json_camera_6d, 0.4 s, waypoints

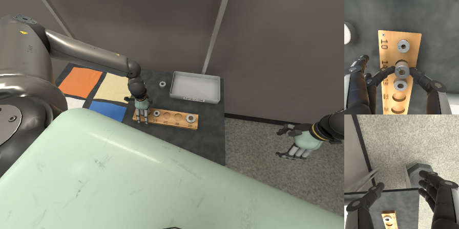R 474 125 543, -1 45 89, -16 88 -44, 77, tips 0 -48 145, 23 46 147, 0 47 147, -23 46 147. L -157 -25 771, 0 44 90, 16 -89 43, 28, tips 0 25 145, 23 -77 145, 0 -20 147, -23 -78 145. Base. Camera 736, 0 -44 -90
{"right": {"position": [0.474, 0.125, 0.543], "rotation": [0.987, 0.146, -0.067, -0.160, 0.882, -0.443], "gripper": 0.077, "thumb": [0.000, -0.048, 0.145], "index": [0.023, 0.046, 0.147], "middle": [0.000, 0.047, 0.147], "ring": [-0.023, 0.046, 0.147]}, "left": {"position": [-0.157, -0.025, 0.771], "rotation": [-0.987, -0.148, 0.070, 0.164, -0.887, 0.432], "gripper": 0.028, "thumb": [0.000, 0.025, 0.145], "index": [0.023, -0.077, 0.145], "middle": [0.000, -0.020, 0.147], "ring": [-0.023, -0.078, 0.145]}, "base": [0.000, 0.000, 0.000]}

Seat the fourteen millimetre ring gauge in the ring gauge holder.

{"right": {"position": [0.474, 0.125, 0.543], "rotation": [0.987, 0.145, -0.068, -0.160, 0.882, -0.443], "gripper": 0.077, "thumb": [0.000, -0.047, 0.145], "index": [0.023, 0.047, 0.147], "middle": [0.000, 0.046, 0.147], "ring": [-0.023, 0.046, 0.147]}, "left": {"position": [-0.156, -0.022, 0.775], "rotation": [-0.986, -0.149, 0.069, 0.164, -0.887, 0.432], "gripper": 0.013, "thumb": [0.000, 0.009, 0.140], "index": [0.023, -0.077, 0.145], "middle": [0.000, 0.003, 0.137], "ring": [-0.023, -0.078, 0.145]}, "base": [0.000, 0.000, 0.000]}
